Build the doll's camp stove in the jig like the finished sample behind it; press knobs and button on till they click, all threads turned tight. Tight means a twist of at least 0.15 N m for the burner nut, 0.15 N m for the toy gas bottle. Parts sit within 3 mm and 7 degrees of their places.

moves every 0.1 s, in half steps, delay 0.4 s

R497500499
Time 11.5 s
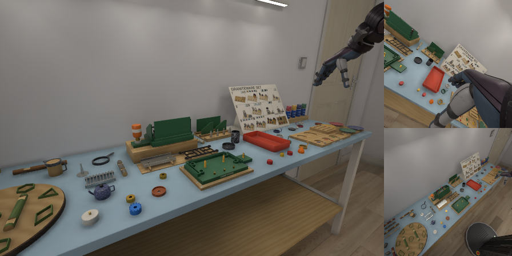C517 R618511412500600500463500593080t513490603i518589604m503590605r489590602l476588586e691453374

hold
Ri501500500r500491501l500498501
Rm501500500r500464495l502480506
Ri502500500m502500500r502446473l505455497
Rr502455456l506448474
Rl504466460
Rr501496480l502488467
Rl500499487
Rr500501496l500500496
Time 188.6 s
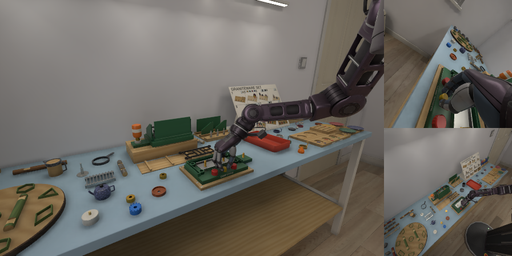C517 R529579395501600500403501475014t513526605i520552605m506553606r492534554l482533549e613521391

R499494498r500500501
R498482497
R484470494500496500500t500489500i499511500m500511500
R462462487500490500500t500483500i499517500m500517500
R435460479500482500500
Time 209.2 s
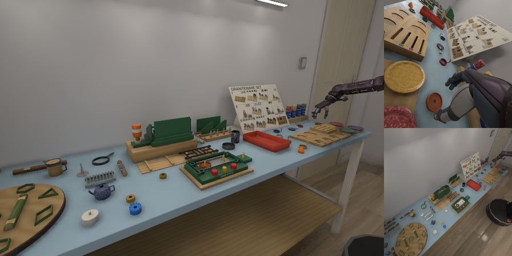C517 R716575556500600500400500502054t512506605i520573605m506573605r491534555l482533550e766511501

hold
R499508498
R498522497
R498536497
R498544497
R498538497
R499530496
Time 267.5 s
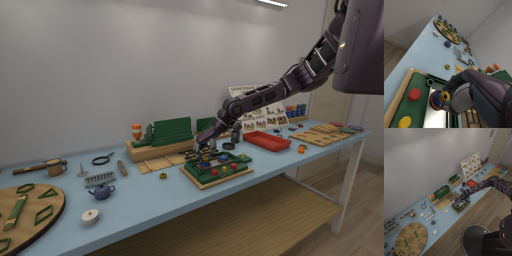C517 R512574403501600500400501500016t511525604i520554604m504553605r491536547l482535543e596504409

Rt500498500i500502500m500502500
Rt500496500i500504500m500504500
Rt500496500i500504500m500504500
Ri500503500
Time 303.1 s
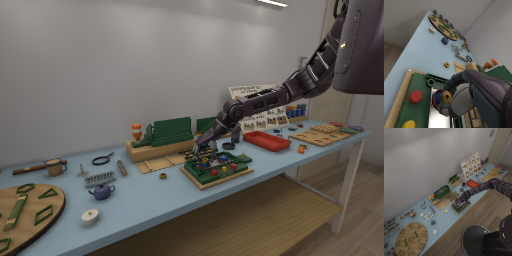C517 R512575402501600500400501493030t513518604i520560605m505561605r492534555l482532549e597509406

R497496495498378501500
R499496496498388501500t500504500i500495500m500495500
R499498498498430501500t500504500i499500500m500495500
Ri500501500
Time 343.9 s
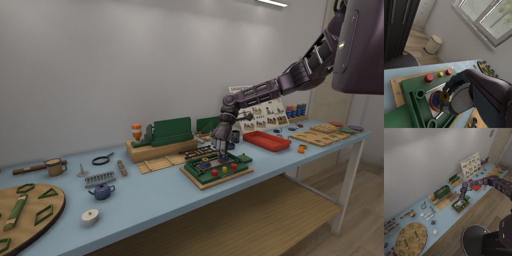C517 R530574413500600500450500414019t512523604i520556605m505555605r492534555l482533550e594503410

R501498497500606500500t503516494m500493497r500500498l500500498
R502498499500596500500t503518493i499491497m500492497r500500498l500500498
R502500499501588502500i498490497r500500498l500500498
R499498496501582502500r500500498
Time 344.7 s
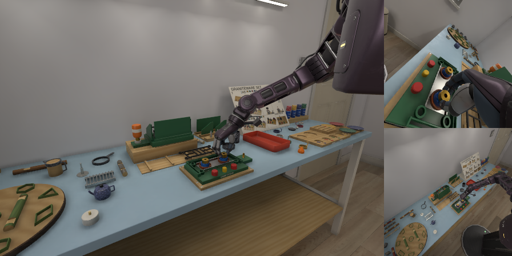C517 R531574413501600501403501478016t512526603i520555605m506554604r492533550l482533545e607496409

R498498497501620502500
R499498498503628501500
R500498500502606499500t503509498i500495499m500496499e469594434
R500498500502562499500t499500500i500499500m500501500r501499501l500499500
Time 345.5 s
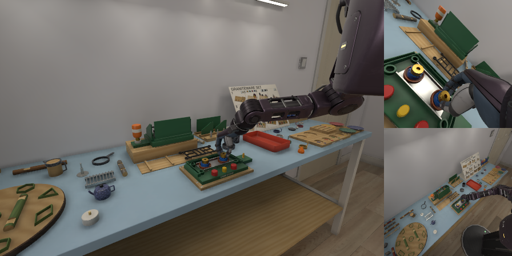C517 R530574413500600500448500586017t511524604i520555605m506554605r492534548l482535543e610521390

Rt501498500i500501500m500502500r500500502l500500502
Ri501501500r499501504
R499500498500476500500t502498500r499500504l501499505
R499500498500432500500m500501500
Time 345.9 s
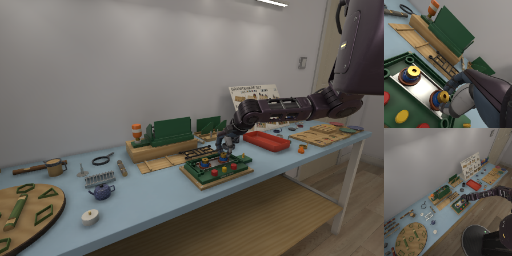C517 R531574413500600500450500587024t510521604i519558605m506558605r493533549l482534543e610521390

R499500498499392498500i500501500r500500502l500500502
R501500497499374498500r500500502l500500501
R499498498498382501500l500500502
R500496500499404503500
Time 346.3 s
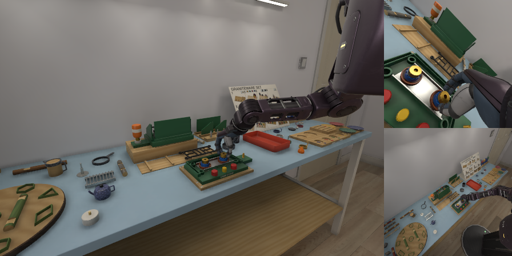C517 R530574413500600500443500582027t512519604i520559605m506559605r492533552l482533546e611521391

R499496503499422503500r500501501
R501498502500430500500l500500501
R499498503500426500500
R498498501500420500500e468506510
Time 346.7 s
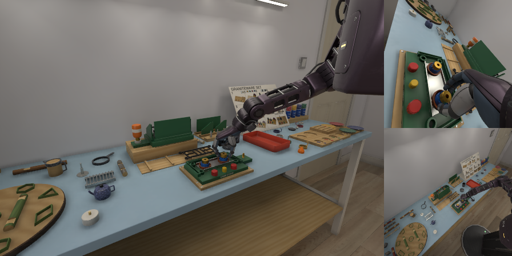C517 R531574412501600500402501521029t513519604i520560605m506560605r492533554l482533549e613503404

R498498497498414501500t500501500i500498500m500499500
R497496495498402501500t500503500i500496500m500496500
R497498495498388501500i500496500
R498498497498408501500t500503500i500495500m500496500
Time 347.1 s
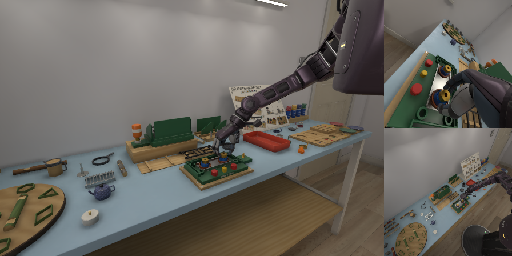C517 R531574413501600500405501468029t513518604i520560605m506560605r492534555l482533550e606496410

R498498497500448500500t500503501i500501500m500501500
Ri500502500
Rt500503500i500502500
Rt500504499i499496500m500497500
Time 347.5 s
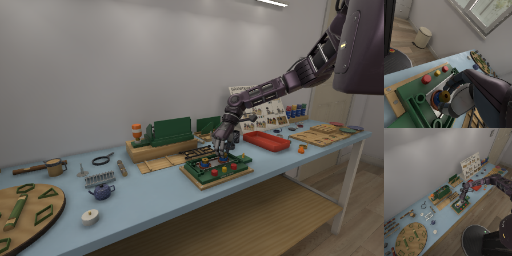C517 R530574413500600500439500421023t513521604i520557605m506557605r492534555l482533550e599501410

R501500497500502500500t501513496i499491498m499492498r500500498l500500498
R501500497500534500500t502520493i499488497m499489497l501500498
R499500498500578500500t502520492m499490496r500500497
R500498500500602500500t502521492i499490497m500490496l501500498e568460500
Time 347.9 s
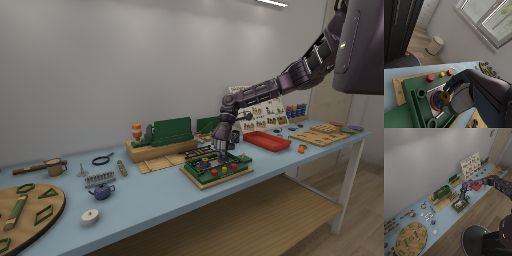C517 R530574413500600500450500413022t513523605i520558605m506558605r492534555l482533550e594503410

R500498500501600502500t502520493i498490497r500500498
R500500500502590499500r500500498l500500498
R499500498500582500500r500500498l500500498
R499500496498576501500e528494491
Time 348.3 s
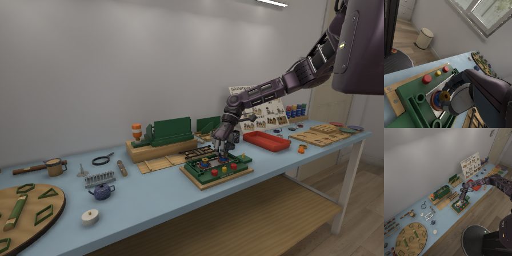C517 R531574413501600500421500439016t513526604i520554605m505555605r492534553l483533548e602499410

R499500496498570501500r500500498l500500498e531520479
R498500497500572500500
R498500497500586500500
R499500498500604500500r500501498l500501499e523584441
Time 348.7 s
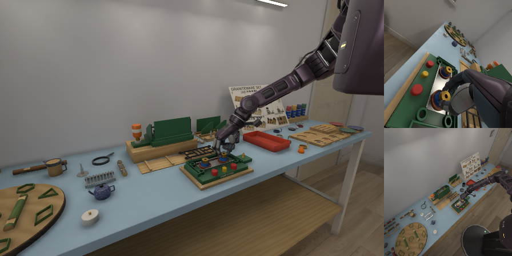C517 R531574413501600500402501482016t513526604i520554605m506555605r492534551l482533546e607494410

R500500500501620502500
R501500502502628499500t504518494i499492498e481614423
R501500502502600499500t501508498i499496499m500496499r500500501
R500498500502556499500t499500500i499500500m500501500r500499501l500499501
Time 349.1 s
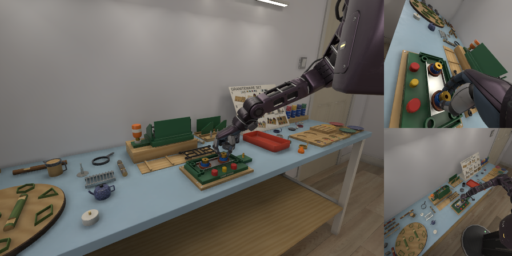C517 R530574412500600499408501540016t511526604i520553605m506555605r492534549l482533544e613504403

Rt499498500i500502500m500503500
Rt499496500i500504500m500505500
hold
Ri500503500m500501500
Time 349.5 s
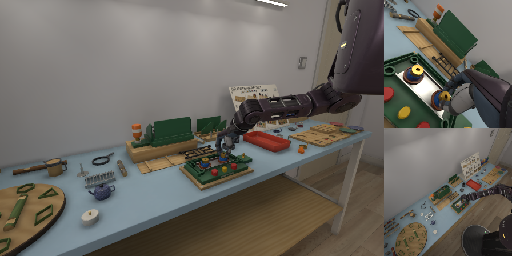C517 R530574413499600500449500586018t512524604i520554605m506556605r492534549l482534544e610520392

Rt500498500r500500501l500500501
R499502498500498500500t501498500r500500503l500500503
R499502498500466500500i500501500r500499503
R499502498499422498500m500501500r500499503l501499502
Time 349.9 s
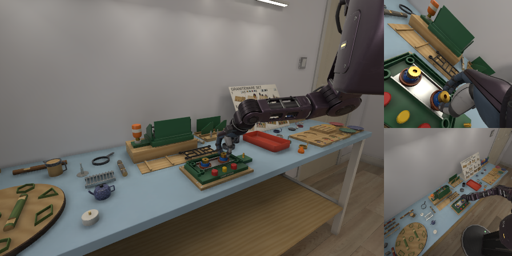C517 R531574413500600500450500587026t511521604i520559605m506560605r492534549l482533544e610520391

R499500498499388498500r500500502l501500501
R499498498500378500500r500500502l500500501
R500498500498390501500l500500501
R500496500499408503500r500500502l500500502
R499496503499424503500
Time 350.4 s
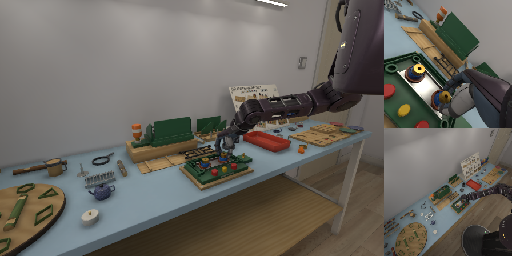C517 R530574412500600500434500575028t512519604i520560605m506560605r492533552l482533547e612515395

R499496503501430502500e469464529
R499498503500430500500r499501501
R500498500500422500500
R497498495498416501500t501501500i500499500m500499500
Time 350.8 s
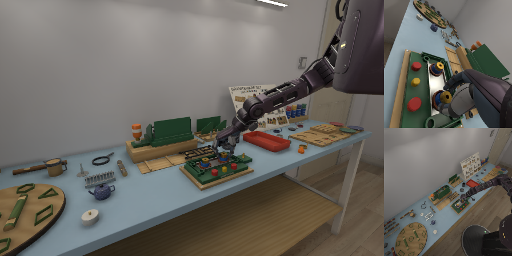C517 R531575412501600500400501507028t512519604i520560605m506560605r492533554l482532549e610496408

R497496495498404501500t501504500i500495500m500496500
R497498495500390500500
R498498497500406500500t500504500i500495500m500495500
R499498498500444500500t500504500i500497500m500496500
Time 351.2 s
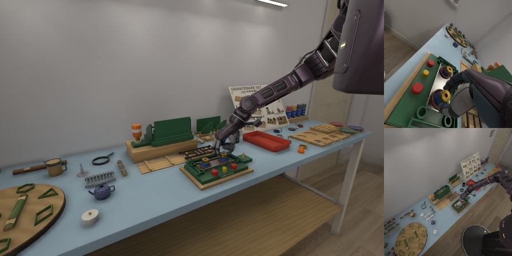C517 R531575413501600500405501468028t512519604i520560605m506560605r491534555l482532550e606495410

Rt500505499i500498499m500499499
Rt501512497i499493498m499496498r500500498l500501498
R501500497502530499500t502520493i498490496m499492496l501500498
R499500498502574499500t502520493i498489497r500500497l501500498e553472500
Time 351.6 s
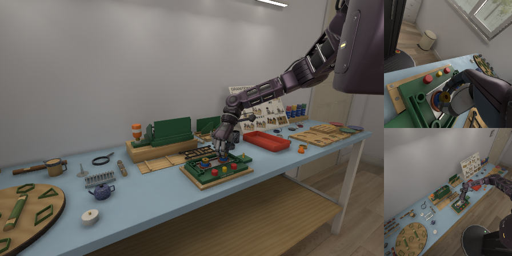C517 R531574413500600500443500418021t513522604i520555605m506556605r491534556l482532550e596501410

R501498497501602502500t502521492i498488496m500492497l501500498
R501498497501600502500t502520493r500500498
R501500497500590500500t503520493r500500498l500500498
R499500498500582500500m500491497r500500498l500500498
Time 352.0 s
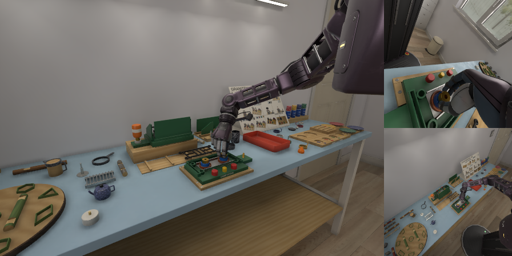C517 R530574413500600500446500416017t513524604i520554605m505554604r491534554l482533548e595502410

R501500497498574501500
R499500496498568501500r500500498l500501498e528512484
R499500496498566501500
R499500496500578500500e533556460
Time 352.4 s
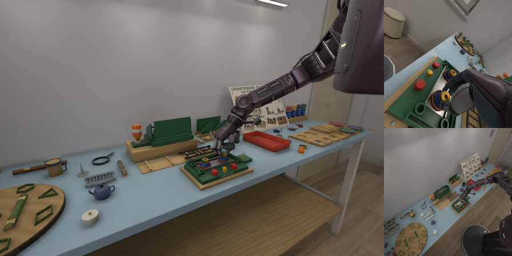C517 R531574413501600501407501463016t511525604i520554605m505554604r491534552l482533546e605495410

R498500497500598500500t505520493r500501498l500501499
R499500498500616500500
R500500500500628500500e489608430
R500500500502612499500t503511497i499494498m500495498
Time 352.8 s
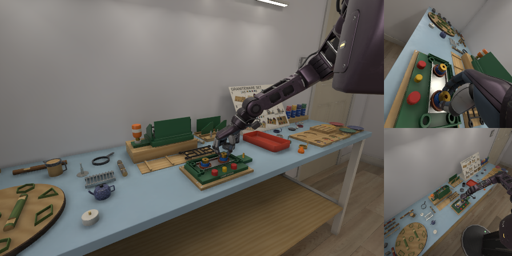C517 R531574413500600500400500507016t511525604i520554605m505554604r492534550l482534544e610496408

R500500500502568499500t499501500i500499500m500499500r500499501e475552466
Rt499498500i500502500m500502500
Rt499496500i500504500m500504500
Ri500505500m500505500
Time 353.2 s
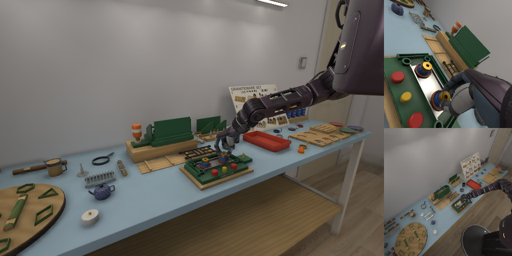C517 R531574413500600499427500568016t512525604i520554605m505554604r492534548l482535543e613511398

Rt500497500i500503500m500503500
Rt501498500i500502500m500502500r500500503l500500502
Rl501498504
R499500498500480500500t502499500i500501500r500499503l500499503
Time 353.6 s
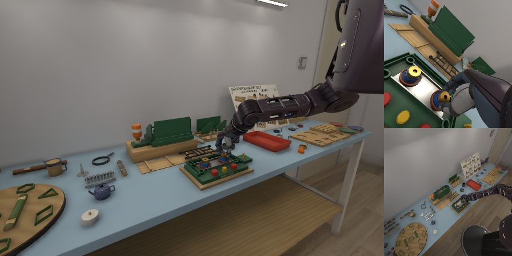C517 R531574413500600500450500587022t511521604i520557605m505556605r492533549l482535543e610518394

R499500498500436500500r500500502l501498503
R499500498500396500500r500500502l500499502
R501498497500378500500l501499502
R499498498500384500500r500500502
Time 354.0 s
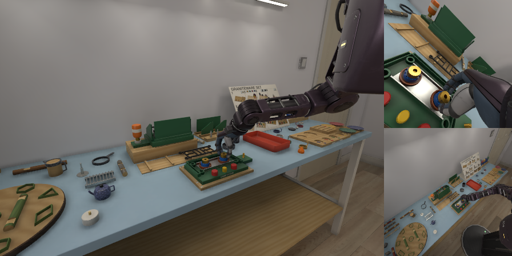C517 R531574413500600500450500587027t511519604i520559605m505559605r492533551l482534545e610518394

R500496500500404500500l500500501
R499496503500422500500
R501496504500434500500r500501501l500500501
R499498503500436500500m500501500
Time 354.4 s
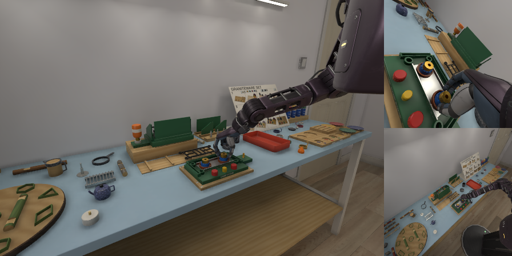C517 R531575412501600500408501540028t512519604i520560605m505559605r492533554l482532548e612501405

R500498500500428500500
R498498497498422501500
R497496495499416503500t500504500i500496500m500496500
R497498495498400501500e445532504
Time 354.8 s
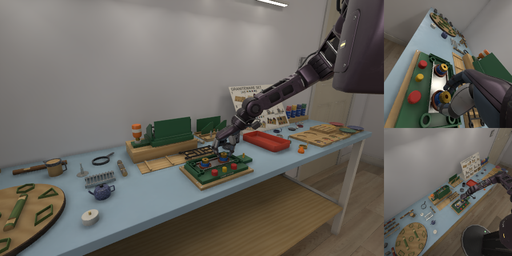C517 R531575413501600500400501496028t513519604i520560605m505559605r492533555l482532549e608494410

R498498497500390500500t500504500i500495500
R496498498500418500500t500504500i500496500m500496500
R499498498500460500500t500501500i500499500m500500501l500501500
Rt501509498i499497499m500497499r500500499l500501499
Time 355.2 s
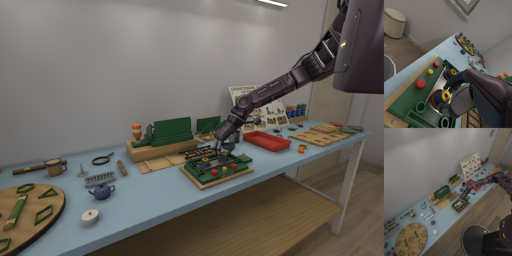C517 R531574413501600500413501450027t513519604i520559605m505560605r492534555l482532550e603496410

R502500499500506500500t501517494i499493497m500494497r500500497l500500498
R501500497500548500500t501521493i498490497m499491496l501500498
R501500497500588500500t501519493l501500498
R501498497500604500500t501520493i498490497m499490497r500500498l501501498
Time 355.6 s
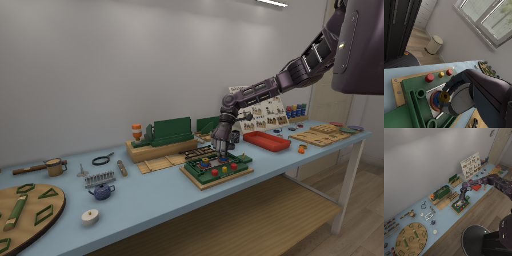C517 R530574413500600500450500413020t513522605i520556605m505556605r492534555l482533550e593501411

R500500500500596500500r500500498l500500498
R500500500502584499500i499489497r500500498l500500498
R500500500500576500500t502519493m500490496r500500498l500500498
R498500497498570501500
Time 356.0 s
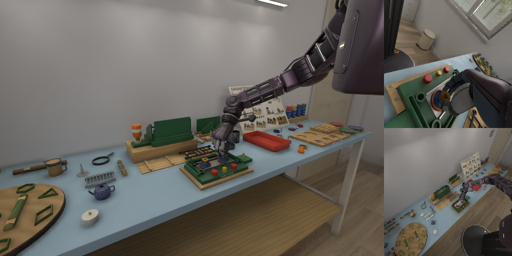C517 R531574413500600500429500429017t513525604i520554605m505555604r492534553l483533548e599499411

R498500497498566501500r500500498l500501498e526514485
R498500497500564500500
R498500497500576500500
R498502497500598500500i499491497r500501499l500501499
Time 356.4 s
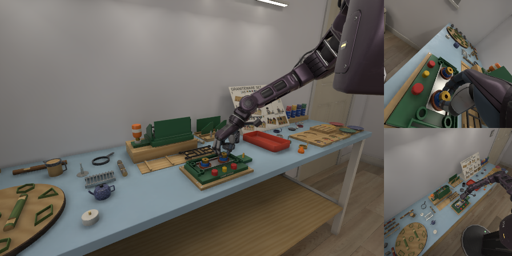C517 R531574413501600501402501478016t512525604i520554605m505555605r492534550l482533545e607493411

R499500498500616500500e512594439
R500500500502626499500e489606435
R501500502502606499500t502510497i499496499m500495498
R500500500502564499500t499500500i499500500m500499500r500499500l500499500
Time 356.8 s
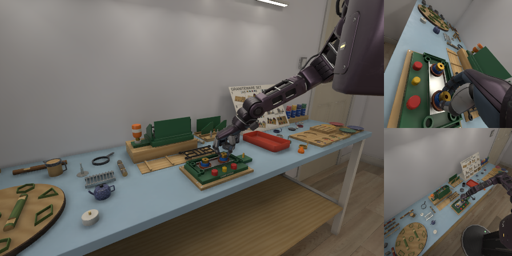C517 R531574412501600499404501529016t511525604i520553605m505555605r492534548l482534543e612501405

Rt499498500i499502500m500502500
Rt500496500i500504500m500504500
R502500499t500496500i500504500m500504500
hold
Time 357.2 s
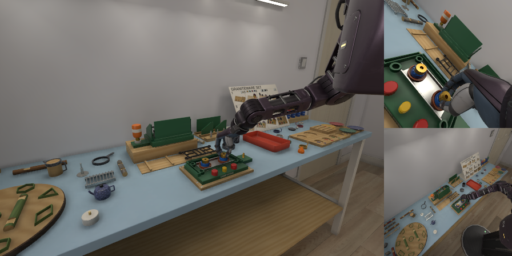C517 R530574412500600499441500581016t512525604i521553605m505555605r492535548l482535543e611514397

Rt500498500i500502500m500501500r500500501l500500501
Rt501499500r500500503l500499503
R499500498500476500500t501499500i500501500r500500506l500501504
R499500498500430500500t501499500i500501500r499501504l501499504e523434540
